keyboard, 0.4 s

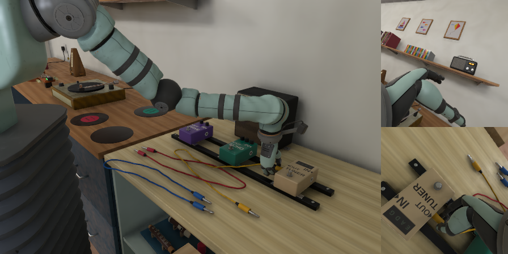R 261 435 719, 52 71 47, -53 71 -47, 9, tips 9 27 105, 16 50 106, 3 48 105. L -576 57 1097, 98 14 14, 7 41 -91, 81, tips 13 10 103, 18 -89 104, 3 -89 105. Camera 1234, 0 39 92, 100 0 0

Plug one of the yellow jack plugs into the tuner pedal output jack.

R> a8 w12 z10 thumb 1 -7 0 index 0 8 -1 middle 0 6 0 L> a2 w1
